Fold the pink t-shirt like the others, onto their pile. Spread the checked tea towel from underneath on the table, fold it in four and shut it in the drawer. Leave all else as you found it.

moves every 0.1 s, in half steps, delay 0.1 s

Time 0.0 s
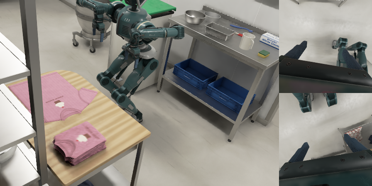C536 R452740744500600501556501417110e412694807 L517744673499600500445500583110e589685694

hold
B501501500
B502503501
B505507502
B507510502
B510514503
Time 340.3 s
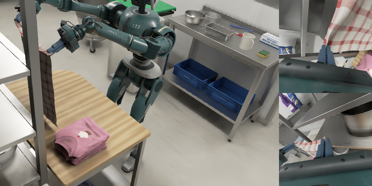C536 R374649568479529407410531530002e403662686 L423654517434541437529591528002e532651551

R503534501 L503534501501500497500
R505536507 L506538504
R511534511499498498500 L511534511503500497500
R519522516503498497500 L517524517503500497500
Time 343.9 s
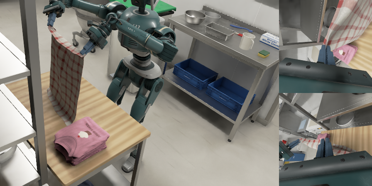C536 R404661596499551414418549530002e402664712 L453666546444563446545578544002e552649547

hold
hold
hold
hold
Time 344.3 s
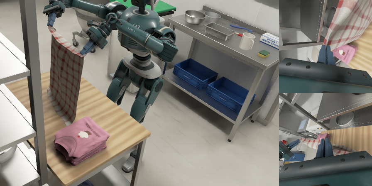C536 R404661596499551414418549530002e402664712 L453666546444563446545578544002e552649547

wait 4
R507502506501500497500 L507502506501500497500
R514504514502500495500 L513502512
R521504522506500493500 L523504521505500496500
R528506528507500491500e504490518 L530506527506500493500
R532508529509500490500 L532508529506500493500
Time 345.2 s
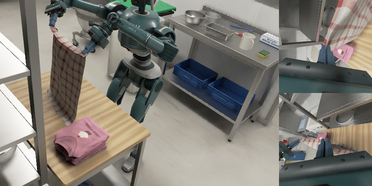C536 R407662600501553415420552532002e402663715 L456667549445565448547576545002e554649547

R532510529509500490500 L531510531506500493500
R532512529511500489500 L530512529507500491500
R530514529511500489500 L530512529507500491500
R530514529509500490500 L530514529508500493500
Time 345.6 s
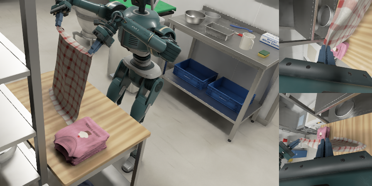C536 R414664606505559419424555536002e403663719 L463669555449571451551571549002e556649547

R530514529509500490500 L532516529508500493500
R532516529511498489500 L530516527507500491500
R530518527511500489500 L530516527507500491500
R527520526510500488500 L530518527509500490500
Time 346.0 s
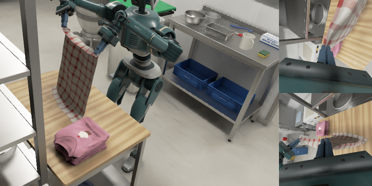C536 R421667613510565424429558540002e404663722 L470673562453576455555565553002e557649547

R530522527511500489500 L530520527509500490500e509496501
R529522525511500489500 L528524528507500491500e509496501
R527524526511500489500 L527524526507500491500
R527526526511500489500e505500513 L526526524509500490500
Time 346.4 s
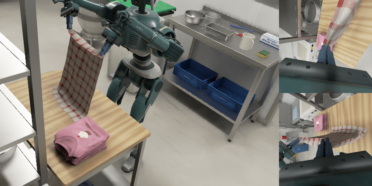C536 R426671618514569429433559544002e404664725 L475677567458581459559559556002e559649547

R526526522512500491500e505494513 L526526524509500490500
R526528522512500491500e504500509 L526528524510500492500
R524530523512502491500 L526530522509500490500
R523532521512502491500 L523532521509500490500
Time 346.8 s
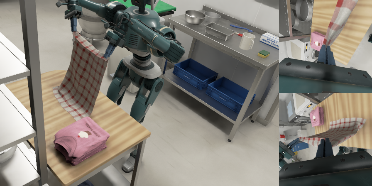C536 R432677623518574435437560550002e405664727 L481683572463586465562551559002e560650547

R520534520512500491500 L521532522509500490500
R520534520512500491500 L520534520509500490500
R520536518512502491500 L520536518509500490500
R517536517512502491500 L519536516509500490500
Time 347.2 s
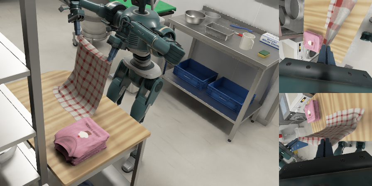C536 R436684627523577441441559555002e405666729 L485690577469590470565543562002e560652546

R516536515512500493500 L517536517509500490500
R516538515511500494500 L516538515509500490500
R516538513511500494500 L516538515509500490500
R514538514511502494500 L514538514509500490500
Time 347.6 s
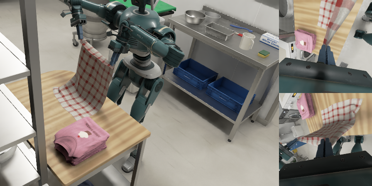C536 R440692631526581447444557560002e405668730 L489698580475594476568534565002e560656545

R513540512509502496500 L513538512509500490500
R511542511509500496500 L512540510509500490500
R510540509511500494500e499504498 L510540509509500490500
R507540508511500494500e499502498 L507540508509500490500
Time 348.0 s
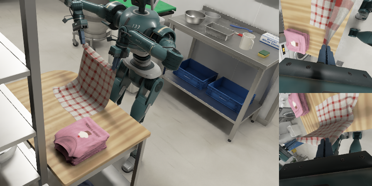C536 R442701633529583453447555565002e405670730 L491706582482597483570525567002e559659544

R507540506509500495500 L507540508509500490500
R506542504509500495500 L507540506510500492500
R506542504509500495500 L506542504510500492500e501516497
R503542503509502496500 L505542502507500491500
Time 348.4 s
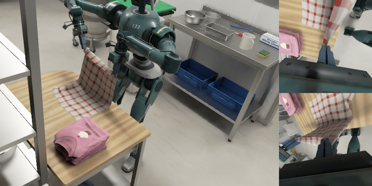C536 R444709635532585459449552568002e405672729 L493715584489599489571516568002e559664544

R501540504509502496500 L503540503507500491500
R501534502507500497500 L501532504508500493500
R501524502 L501524502505500496500
R500512500502500499500
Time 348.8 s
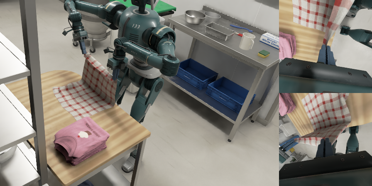C536 R444717635534587464450550571002e404674727 L493722584494600495572508569002e558667543

L500504500
R500500500 L500500500
hold
hold
hold
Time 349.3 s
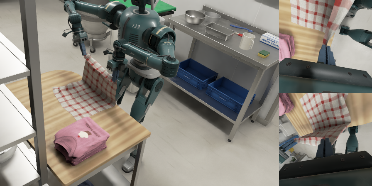C536 R445718635534587464450549571002e404674727 L493723584494600495572508569002e558667543

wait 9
R494506496 L495506498
R488512492 L489512493501500497500
R482520487 L482520487
R477526483498500501500 L479524484
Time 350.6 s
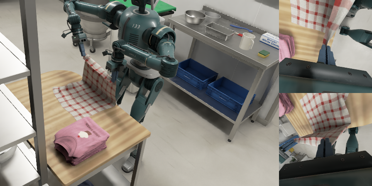C536 R442720634534587464450549571002e404675726 L491726583496600495572506569002e556668543

R476528481 L478526482
R474528482499500503500 L477526483
R474528482 L477528485502500499500
R473528480497502503500 L477528483
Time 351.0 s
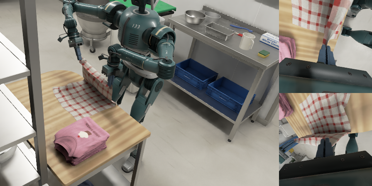C536 R437727630534587463450550571002e403677724 L487731580496600496572506569002e553671543

R473526480 L478526482
R474526482 L477524485
R474526482498500501500 L477526485
R474528482499500503500 L477526485502500499500
